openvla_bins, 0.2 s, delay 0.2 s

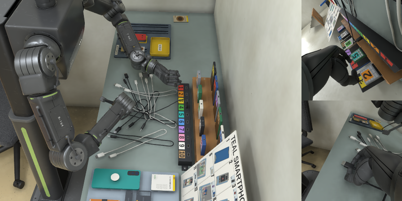R -152 39 1529, -40 55 73, 31 -67 68, 5, tips 16 27 90, 15 52 92, 5 37 63, -8 34 55, -18 33 50. L 128 -93 1507, 98 2 19, -12 -70 70, 13, tips 14 -22 90, 14 -57 92, 5 -37 62, -8 -34 55, -18 -33 50. Base. Camera 1109, 0 -71 -71

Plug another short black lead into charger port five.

128 128 128 128 128 128 0 128 131 127 129 126 127 128 128 125 128 128 126 128 128 127 128 128 128 128 128 128 42 128 128 128 128 128 128 128 128 128 128 128 128 128 128 128 128 128 128
